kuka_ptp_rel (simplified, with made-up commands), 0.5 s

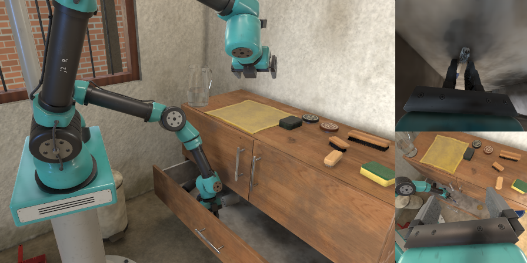R joints 4 11 104 37 34 94, 591 -298 838, 60 53 -60, 71 -69 10, 94. L joints -3 107 55 11 14 83, 611 -8 26, 7 -39 -92, 100 4 6, 19. Camera 94 -1041 1052, 35 84 -43, 92 -38 0

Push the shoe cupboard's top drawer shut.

L: PTP_REL {A1 -0.74, A2 -2.58, A3 3.63, A4 -0.38, A5 -0.36, A6 0.55}
L: GRIP(25.3)
